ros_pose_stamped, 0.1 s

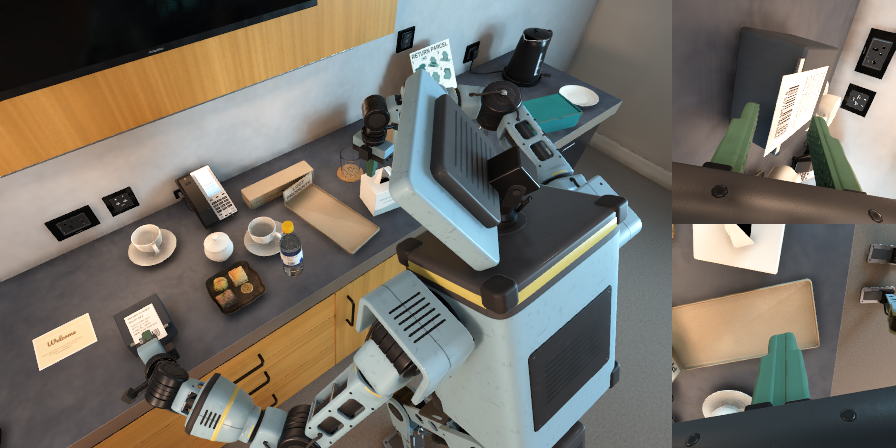R 566 -80 238, -1 -1 -100, -97 -24 1, 0. L 513 660 88, 87 3 -50, 50 1 87, 42. Base. Camera -121 538 1082, 53 -37 -76, -58 -82 0
right_pose: {position: {x: 0.5661, y: -0.0795, z: 0.2380}, orientation: {x: 0.787, y: -0.616, z: -0.001, w: 0.004}}
right_gripper: {position: 0.0000}
left_pose: {position: {x: 0.5133, y: 0.6603, z: 0.0878}, orientation: {x: 0.603, y: 0.622, z: 0.360, w: 0.347}}
left_gripper: {position: 0.0424}
base: {forward: 0.0000, left: 0.0000, turn_left: 0.000}

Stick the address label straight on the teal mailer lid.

right_pose: {position: {x: 0.5661, y: -0.0795, z: 0.2379}, orientation: {x: 0.787, y: -0.616, z: -0.001, w: 0.004}}
left_pose: {position: {x: 0.5134, y: 0.6603, z: 0.0878}, orientation: {x: 0.602, y: 0.622, z: 0.360, w: 0.346}}
left_gripper: {position: 0.0024}
